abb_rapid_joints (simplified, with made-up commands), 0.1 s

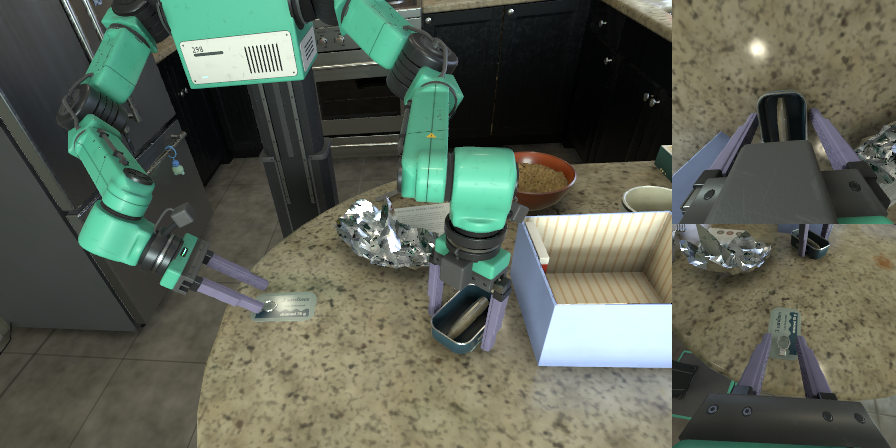R joints 59 15 -70 65 102 -58 116, 518 93 32, -8 76 -64, 100 10 0, 36. L joints 54 42 -47 56 62 -85 -35, 551 399 16, 6 -6 -100, -64 -77 0, 76. Torso joints 864. Camera 938 343 502, -77 -19 -61, -14 98 -13
T_ROB_R: MoveAbsJ [58.8,14.8,-69.6,64.7,102.0,-58.2,115.6], v10, fine, tool0;
T_ROB_R: g_MoveTo 35.5;
T_ROB_L: MoveAbsJ [54.0,42.1,-46.8,56.0,62.3,-84.6,-35.5], v10, fine, tool0;
T_ROB_L: g_MoveTo 75.8;
Set_torso [864.4];

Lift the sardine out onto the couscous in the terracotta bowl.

T_ROB_L: MoveAbsJ [53.8,42.3,-46.7,56.4,62.3,-84.7,-35.3], v20, fine, tool0;
